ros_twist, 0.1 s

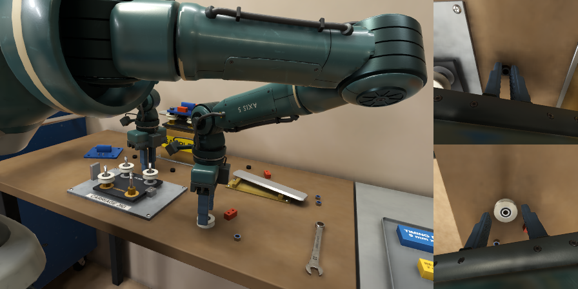R 276 -258 31, 0 0 -100, 97 26 0, 51. L 436 19 13, 0 0 -100, 97 -26 0, 15. Base. Camera -208 -482 365, 87 38 -32, 41 -91 6

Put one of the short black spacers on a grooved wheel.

right_twist: {linear: {x: 0.000, y: 0.000, z: 0.000}, angular: {x: 0.00, y: 0.00, z: 0.00}}
right_gripper: {position: 0.051}
left_twist: {linear: {x: 0.001, y: 0.000, z: 0.098}, angular: {x: 0.00, y: 0.00, z: 0.00}}
left_gripper: {position: 0.000}
cmd_vel: {linear: {x: 0.000, y: 0.000}, angular: {z: 0.00}}
